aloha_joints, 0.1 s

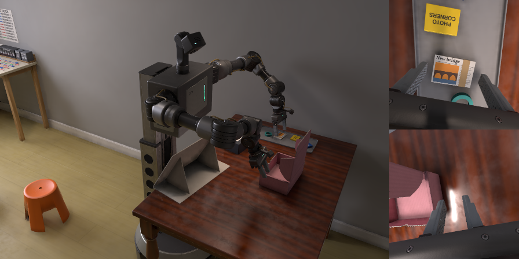R joints 94 17 -106 108 -64 -23 2, 549 -62 161, 38 18 -91, -3 -98 -21, 30. L joints 89 78 -123 96 -42 -5 -86, 438 567 45, 25 -5 -97, -21 -98 0, 92. Torso joints 743. Base. Camera 921 -1431 1184, -42 76 -50, 87 49 1
[1.559, 1.355, -2.140, 1.676, -0.738, -0.082, -1.499, 0.84, 1.644, 0.289, -1.848, 1.881, -1.111, -0.405, 0.041, 0.27, 0.743, 0.000, 0.000, 0.000]

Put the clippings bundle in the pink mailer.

[1.489, 1.326, -2.152, 1.639, -0.654, -0.083, -1.508, 0.84, 1.644, 0.290, -1.848, 1.880, -1.110, -0.405, 0.040, 0.27, 0.743, 0.000, 0.000, 0.000]
